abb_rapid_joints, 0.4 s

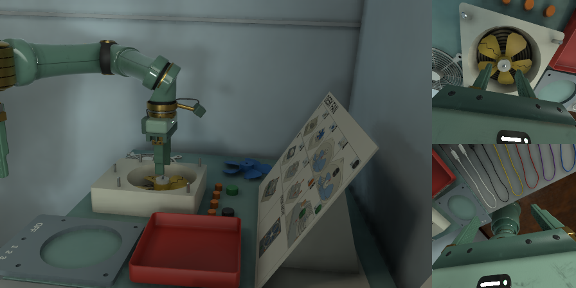R joints 129 29 -95 110 -101 109 -134, 440 -87 1014, 0 0 -100, 0 -100 0, 110. L joints 103 80 -91 116 122 -106 85, 440 398 869, 0 0 -100, 26 -97 0, 50. Torso joints 215. Base. Camera 861 -351 1205, -34 89 -31, 93 37 3
T_ROB_R: MoveAbsJ [129.4,28.8,-95.0,110.4,-101.3,108.6,-134.4], vmax, fine, tool0;
T_ROB_R: g_MoveTo 110.0;
T_ROB_L: MoveAbsJ [102.5,79.8,-91.4,116.0,122.1,-106.2,84.8], vmax, fine, tool0;
T_ROB_L: g_MoveTo 50.4;
Set_torso [215.4];
Set_base [0.0,0.0,0.0];

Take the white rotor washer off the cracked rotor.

T_ROB_L: MoveAbsJ [99.2,79.8,-92.3,116.0,117.6,-101.5,82.8], vmax, fine, tool0;
Set_base [0.0,-0.1,0.0];
